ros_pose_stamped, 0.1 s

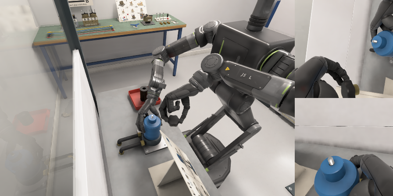R 495 71 98, -9 72 -69, 99 12 0, 79, tips 16 0 124, 24 94 126, 6 95 125, -10 43 56, -22 42 51. L 460 191 273, 29 46 -84, -84 54 0, 35, tips 14 -20 124, 24 -70 125, 6 -71 125, -10 -43 56, -22 -42 51. Base. Camera 680 515 709, -26 -70 -66, -94 34 0
right_pose: {position: {x: 0.4947, y: 0.0713, z: 0.0977}, orientation: {x: -0.612, y: -0.687, z: -0.259, w: 0.294}}
right_gripper: {position: 0.0789}
right_thumb: {thumb_x: 0.0158, thumb_y: 0.0004, thumb_z: 0.1244}
right_index: {index_x: 0.0240, index_y: 0.0940, index_z: 0.1256}
right_middle: {middle_x: 0.0062, middle_y: 0.0945, middle_z: 0.1253}
right_ring: {ring_x: -0.0102, ring_y: 0.0427, ring_z: 0.0559}
right_little: {little_x: -0.0219, little_y: 0.0418, little_z: 0.0507}
left_pose: {position: {x: 0.4602, y: 0.1908, z: 0.2728}, orientation: {x: -0.461, y: 0.841, z: 0.137, w: 0.250}}
left_gripper: {position: 0.0353}
left_thumb: {thumb_x: 0.0143, thumb_y: -0.0203, thumb_z: 0.1243}
left_index: {index_x: 0.0238, index_y: -0.0703, index_z: 0.1254}
left_middle: {middle_x: 0.0063, middle_y: -0.0709, middle_z: 0.1255}
left_ring: {ring_x: -0.0100, ring_y: -0.0432, ring_z: 0.0557}
left_little: {little_x: -0.0219, little_y: -0.0420, little_z: 0.0509}
base: {forward: 0.0000, left: 0.0000, turn_left: 0.000}

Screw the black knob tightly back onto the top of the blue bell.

right_pose: {position: {x: 0.4945, y: 0.0713, z: 0.0975}, orientation: {x: -0.612, y: -0.687, z: -0.259, w: 0.294}}
right_gripper: {position: 0.0915}
right_thumb: {thumb_x: 0.0158, thumb_y: -0.0086, thumb_z: 0.1244}
right_index: {index_x: 0.0240, index_y: 0.1020, index_z: 0.1256}
right_middle: {middle_x: 0.0062, middle_y: 0.1025, middle_z: 0.1253}
right_ring: {ring_x: -0.0102, ring_y: 0.0427, ring_z: 0.0589}
right_little: {little_x: -0.0218, little_y: 0.0408, little_z: 0.0537}
left_pose: {position: {x: 0.4602, y: 0.1908, z: 0.2730}, orientation: {x: -0.461, y: 0.840, z: 0.137, w: 0.250}}
left_gripper: {position: 0.0206}
left_thumb: {thumb_x: 0.0177, thumb_y: -0.0522, thumb_z: 0.1144}
left_index: {index_x: 0.0217, index_y: -0.0542, index_z: 0.1205}
left_middle: {middle_x: 0.0058, middle_y: -0.0556, middle_z: 0.1202}
left_ring: {ring_x: -0.0101, ring_y: -0.0435, ring_z: 0.0556}
left_little: {little_x: -0.0216, little_y: -0.0420, little_z: 0.0508}
base: {forward: -0.0002, left: 0.0000, turn_left: 0.000}
